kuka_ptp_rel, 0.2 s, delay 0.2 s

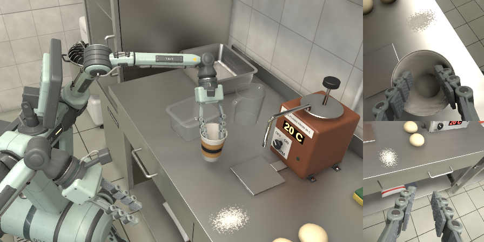R joints 122 64 -72 101 -85 92 26, 558 -296 252, 69 19 -70, 26 -97 -1, 28. L joints 147 -18 144 76 67 83 -90, 654 144 151, 30 -49 -82, -85 -52 0, 48. Torso joints 237. Camera 795 -754 918, -21 75 -62, 96 29 3

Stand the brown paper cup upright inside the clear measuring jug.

L: PTP_REL {A1 -0.53, A2 1.60, A3 -3.89, A4 -4.14, A5 -1.28, A6 0.55, A7 7.40}
L: GRIP(48.8)
